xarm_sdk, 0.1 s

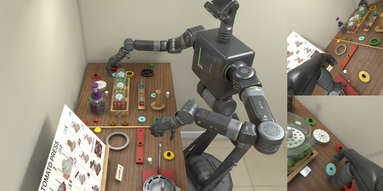R 397 -583 36, 0 0 -100, 98 -20 0, 53, tips 15 13 124, 24 81 125, 6 81 125, -10 40 66, -21 39 60. L 397 229 207, 0 -1 -100, -70 72 -1, 60, tips 15 -9 124, 24 -85 125, 6 -85 125, -10 -40 66, -21 -39 59. Base. Camera 811 1061 1191, -28 -73 -63, -94 35 0
right.set_servo_cartesian([396.6, -583.2, 35.7, 179.7, 0.1, 78.4])
right.set_gripper_position(468)
right.move_thumb(14.8, 13.0, 124.4)
right.move_index(23.5, 80.9, 125.5)
right.move_middle(6.2, 80.8, 125.4)
right.move_ring(-10.2, 40.1, 65.8)
right.move_little(-21.1, 39.4, 59.7)
left.set_servo_cartesian([397.1, 229.3, 206.8, -179.7, -0.1, -135.8])
left.set_gripper_position(534)
left.move_thumb(15.0, -9.4, 124.4)
left.move_index(23.9, -84.9, 124.9)
left.move_middle(6.3, -84.5, 125.2)
left.move_ring(-10.0, -40.4, 65.7)
left.move_little(-21.1, -39.1, 59.3)
base.move(0.0, 0.0, 0.0)

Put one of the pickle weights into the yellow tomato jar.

right.set_servo_cartesian([396.0, -582.4, 20.8, 179.7, 0.1, 78.4])
right.set_gripper_position(378)
right.move_thumb(14.8, 18.4, 124.4)
right.move_index(23.6, 76.4, 125.5)
right.move_middle(6.2, 76.4, 125.3)
right.move_ring(-10.2, 40.0, 65.7)
right.move_little(-20.7, 39.4, 59.8)
left.set_servo_cartesian([397.1, 229.2, 206.9, -179.7, -0.1, -135.8])
left.set_gripper_position(533)
left.move_thumb(15.0, -9.3, 124.3)
left.move_index(24.0, -85.5, 125.2)
left.move_middle(6.3, -84.3, 125.2)
left.move_ring(-10.1, -40.1, 65.5)
left.move_little(-20.5, -38.6, 58.9)
